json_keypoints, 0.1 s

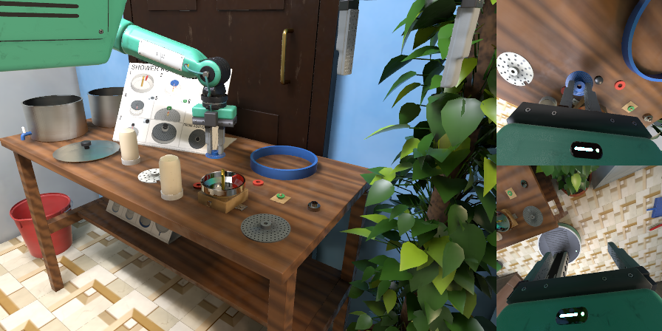R 356 -321 1118, 1 -1 -100, 0 -100 1, 110. L 515 201 838, 0 1 -100, 58 -81 -1, 20. Camera -37 -487 1167, 65 65 -39, 71 -70 1
{"right": {"points": [355.5, -319.8, 1238.3, 356.4, -255.9, 1117.7, 356.5, -385.9, 1118.9]}, "left": {"points": [515.8, 200.3, 957.9, 527.0, 184.5, 837.8, 503.4, 217.4, 838.0]}}

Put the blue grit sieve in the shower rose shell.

{"right": {"points": [355.7, -319.9, 1238.3, 356.6, -255.9, 1117.7, 356.8, -385.9, 1118.8]}, "left": {"points": [495.8, 167.3, 972.1, 503.6, 162.6, 852.0, 486.2, 172.8, 852.2]}}
